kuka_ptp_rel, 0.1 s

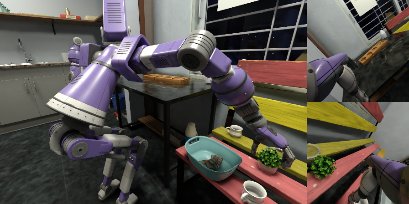R joints 88 106 -99 84 -125 35 -79, 239 -741 157, 0 0 -100, 3 -100 0, 75, tips 15 2 125, 21 92 126, 4 92 126, -13 92 122. L joints 25 60 85 112 107 -108 -17, 318 465 503, 31 -15 -94, -85 40 -35, 88, tips 15 5 125, 21 -98 126, 4 -98 125, -12 -99 122. Torso joints 199. Base. Camera -372 -688 551, 72 61 -33, 64 -77 -3

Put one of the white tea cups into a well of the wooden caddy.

R: PTP_REL {A1 -0.18, A2 -0.77, A3 2.20, A4 1.08, A5 -0.90, A6 0.80, A7 -1.86}
R: GRIP(82.0)
L: GRIP(88.9)
